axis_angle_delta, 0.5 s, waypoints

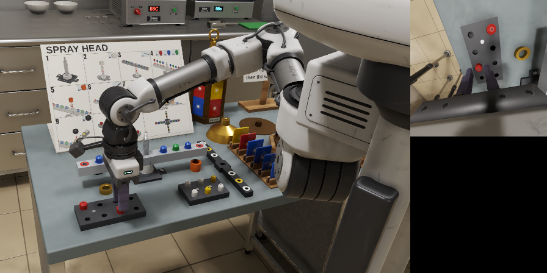R 619 64 47, -1 0 -100, 93 -37 -1, 26. Base. Camera 45 507 590, 56 -69 -46, -75 -66 9

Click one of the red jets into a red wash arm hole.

position: 0.1 0.0 -1.7; rotation: 0.45 -0.71 0.54 0.6
base: -0.1 0.0 0.0
